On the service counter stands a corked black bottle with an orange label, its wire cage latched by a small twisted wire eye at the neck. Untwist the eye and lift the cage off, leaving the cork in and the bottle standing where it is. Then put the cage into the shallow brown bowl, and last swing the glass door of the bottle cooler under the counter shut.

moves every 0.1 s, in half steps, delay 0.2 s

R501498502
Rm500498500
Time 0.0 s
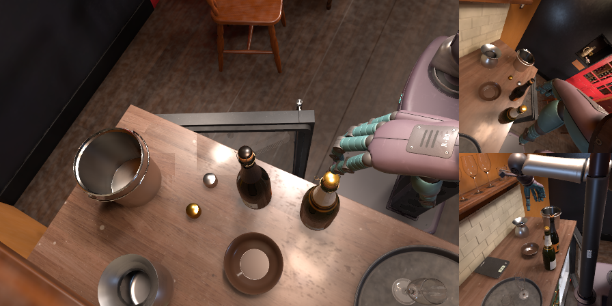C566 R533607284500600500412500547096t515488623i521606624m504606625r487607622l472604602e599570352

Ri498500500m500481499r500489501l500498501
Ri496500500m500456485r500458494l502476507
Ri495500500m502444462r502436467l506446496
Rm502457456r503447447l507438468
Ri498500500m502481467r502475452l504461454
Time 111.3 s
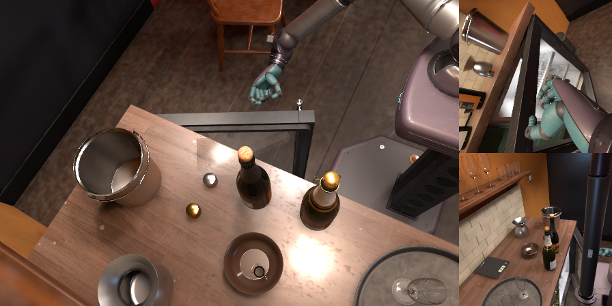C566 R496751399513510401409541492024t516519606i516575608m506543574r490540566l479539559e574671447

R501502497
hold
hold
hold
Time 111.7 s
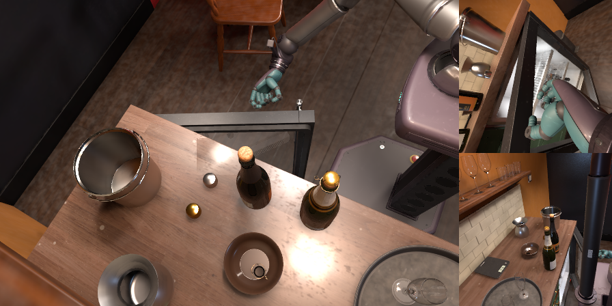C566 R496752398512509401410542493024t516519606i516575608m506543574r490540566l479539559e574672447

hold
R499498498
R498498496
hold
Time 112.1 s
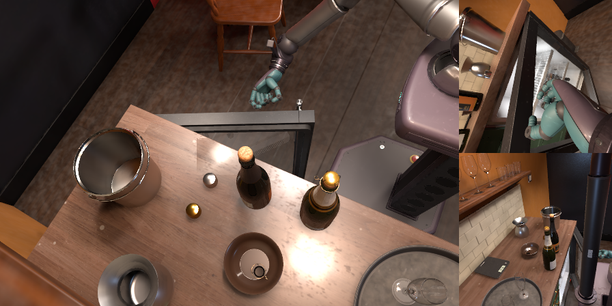C566 R496752398512509401410542493024t516519606i516575608m506543574r490540566l479539559e574672447

hold
hold
hold
hold
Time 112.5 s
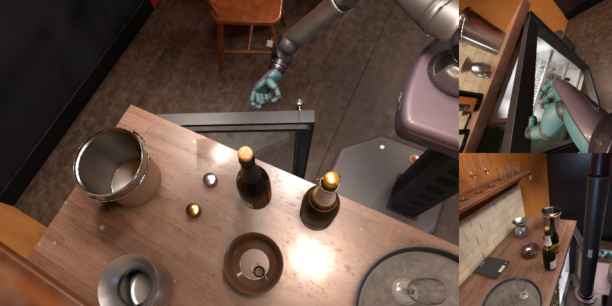C566 R496752398512509401410542493024t516519606i516575608m506543574r490540566l479539559e574672447

Re484488494
Re468478488
Re457470483
R502498495t501504500i501495500e456468481
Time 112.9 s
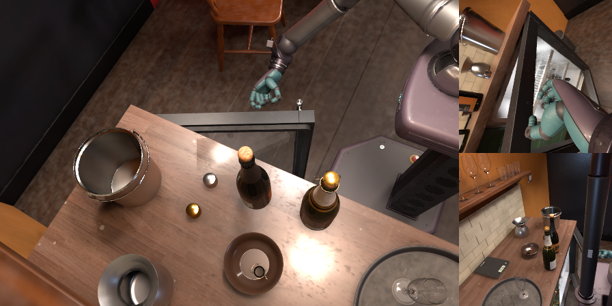C566 R496752398512509401410542493024t516519606i516575608m506543574r490540566l479539559e572671446

R501498478e464478484
R499498456500502500500i501495500e477482489
R499498436500504500500i500495500
R500500419500506500500t500502500i500495500
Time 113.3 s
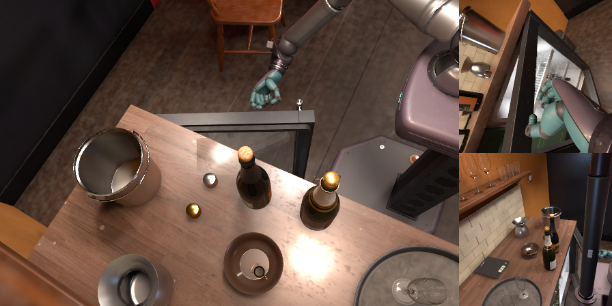C566 R496752395512509401410542493018t517523606i517570608m506543574r490540566l479539559e566667444

R499500408500510500500t500503500i500495500
R498498400500514500500t500503500i501495500
R498496386498514501500t500503500i500496501
R493496386500516500500t500503500i500496500
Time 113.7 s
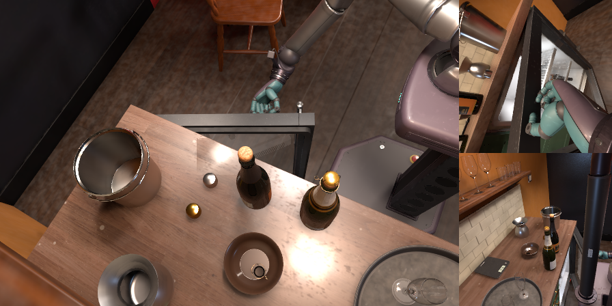C566 R495753384507509401409542497013t517526606i518564607m506543574r490540566l479539559e566666444

R489498391500516500500t500504500i500495500
R484498395500516500500t501504500i501495500
R481498398500516500500t501504500i501495500
R479498402500516500500t500504500i500496500
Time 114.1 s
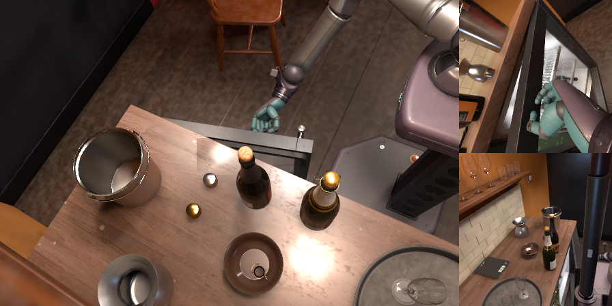C566 R492752367499509400409542505006t517530606i518558607m506543574r490540566l479539559e568671444

R478498411500516500500t500504500i500496500
R479498422500514500500t500504500i500496500
R479498435500512500500t500504500i500496500e508556483
R483498448t500503500e501542484
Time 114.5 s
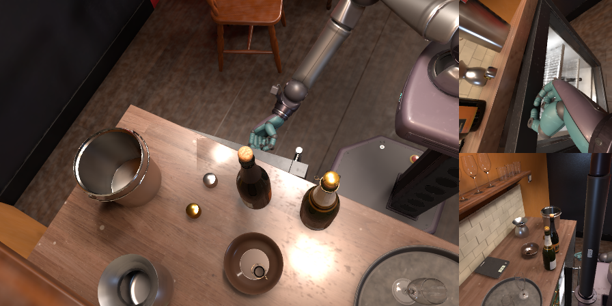C566 R488752352491508401410542512000t518535606i519554608m506543574r490540566l479539559e570681443

R486498460502506499500t500503500i500498500e496528486
R491498471500506500500t500504500e495520489
R497498484500504500500t500504500e497512493
Rt500505500
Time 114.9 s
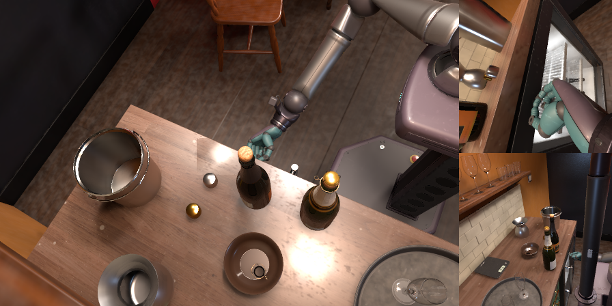C566 R486752345487509401411542515000t518538607i519552608m506543574r490540566l479539559e570687440

Rt500502498i500497498m500500499
Ri501497498m500500497r500501498l500501498
R500500500t501502498r500500497l501501498
Rm500500497l501500497
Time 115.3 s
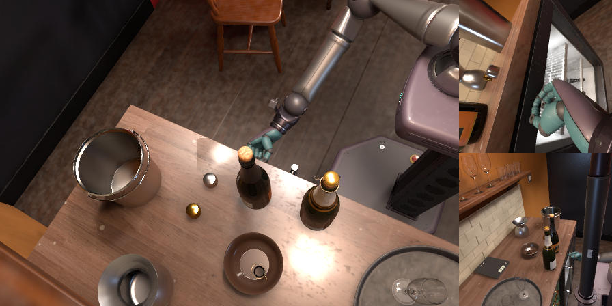C566 R485752344486508401411542516000t517540606i519551608m506543573r490540565l478539559e570687440

Rt500502499m500500497r500500497l500500498
R504498505t500501501i500499501r500500499
R513496518t501489512i497512513m500500501r499501500l500501500
R520492535t499466519i495538519m500500503r500500502l500500502
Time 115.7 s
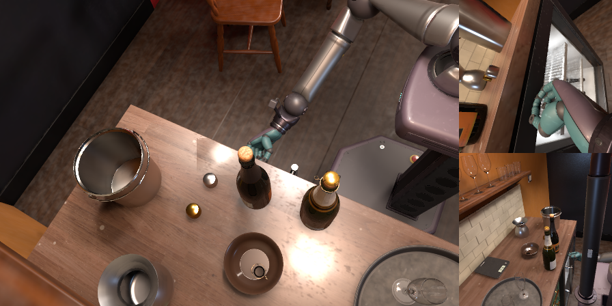C566 R485752345486508401411542516000t518540606i520551608m506543570r491540562l479539556e570687440

R529488553t498454515i496550513m500500505r500501503l500499504
R535482561t498462506i498548504m500500502r500500502l500499503
R536476563t498478499i500539494m500500502r500500502
R537470566t499490498i501513496
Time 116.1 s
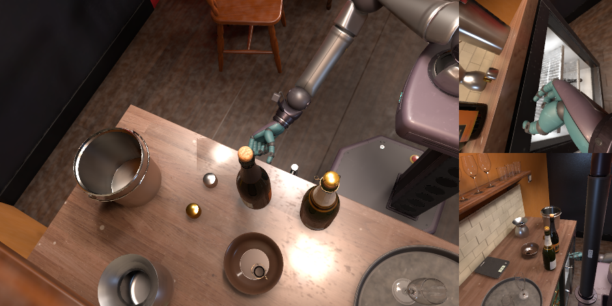C566 R489751351486508401411542517057t516497625i515597626m506543574r490541564l478539559e573683443

R537466565i500501500
R533466557i500495502r500500501
R526470545
R520476533
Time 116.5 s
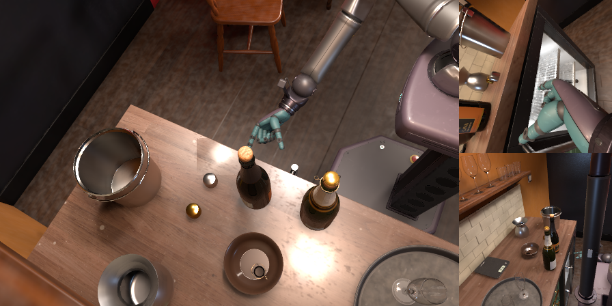C566 R494746361486509401411542517073t515488623i515608623m506543574r490540565l478539559e578674448

R513484518
R507492510
hold
hold
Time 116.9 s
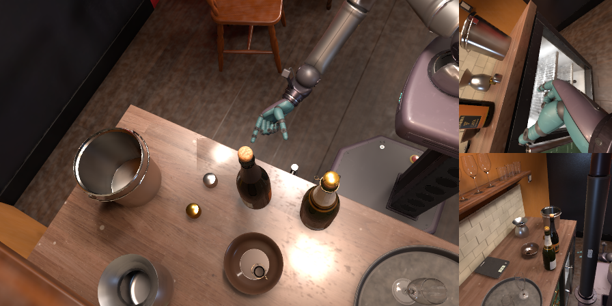C566 R496744365486509401411542516072t515488623i515606624m506543574r490540566l478539559e580669450

hold
hold
hold
hold
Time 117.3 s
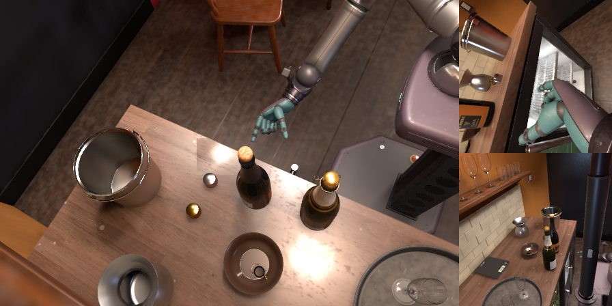C566 R496744366486509401411542516072t515488623i515606624m506543574r490540566l478539559e580669450

hold
hold
hold
hold
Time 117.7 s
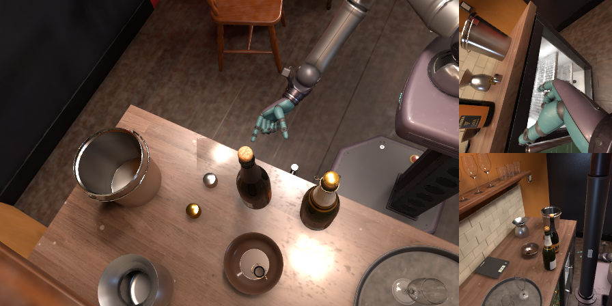C566 R496744366486508401411542516072t515488623i515606624m506543574r490540566l478539559e580669450

hold
hold
hold
hold
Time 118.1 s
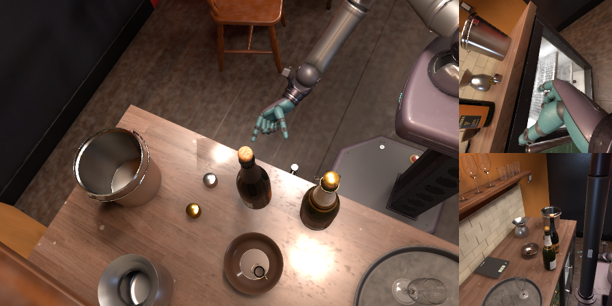C566 R496744366486508401411542516072t515488623i515606624m506543574r490540566l478539559e580669450

hold
hold
hold
hold
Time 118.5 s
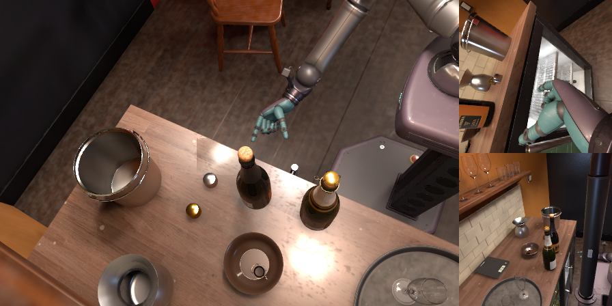C566 R496744366486508401411542516072t515488623i515606624m506543574r490540566l478539559e580669450

hold
hold
hold
hold
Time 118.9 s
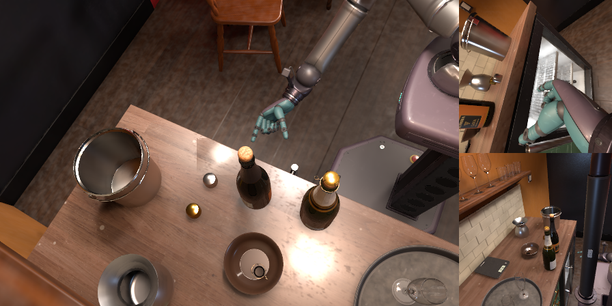C566 R496744366486508401411542516072t515488623i515606624m506543574r490540566l478539559e580669450

hold
hold
hold
hold
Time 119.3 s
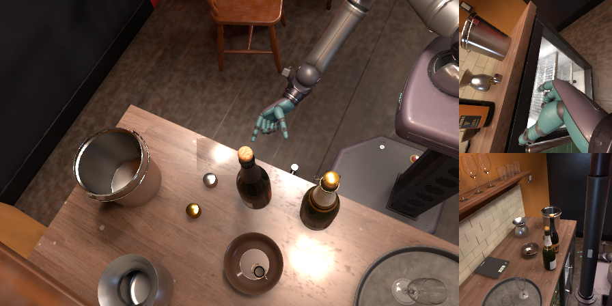C566 R496744366486508401411542516072t515488623i515606624m506543574r490540566l478539559e580669450

hold
hold
hold
hold
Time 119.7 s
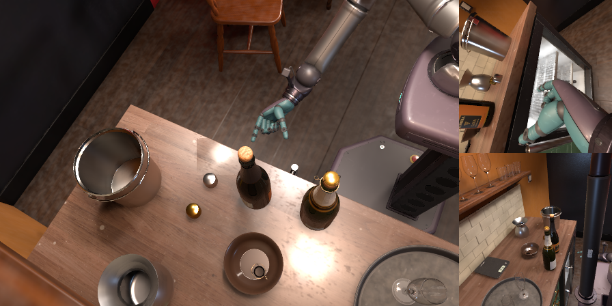C566 R496744366486508401411542516072t515488623i515606624m506543574r490540566l478539559e580669450

hold
hold
hold
hold
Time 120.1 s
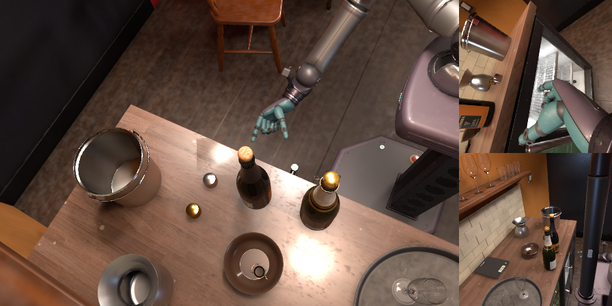C566 R496744366486508401411542516072t515488623i515606624m506543574r490540566l478539559e580669450

hold
hold
hold
hold
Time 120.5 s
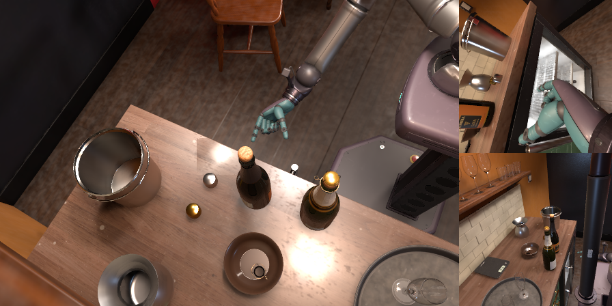C566 R496744366486508401411542516072t515488623i515606624m506543574r490540566l478539559e580669450

done
